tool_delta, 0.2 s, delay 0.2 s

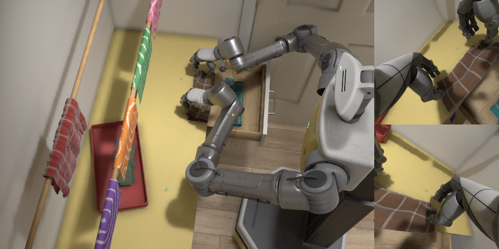R 68 1615 1136, -3 100 1, -92 -4 39, 46, tips 14 20 134, 25 82 135, 7 82 136, -11 83 131. L 38 1613 954, -3 100 2, 88 4 -48, 46, tips 14 -20 134, 25 -82 136, 6 -82 135, -12 -82 132. Base. Camera 2441, 0 88 47, 100 0 0

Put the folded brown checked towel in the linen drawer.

R499467497474499505503t500499500i500501500m500502500r500502500 L509532499527501504503t500502500i500499500m500499500r500498500 B500500500
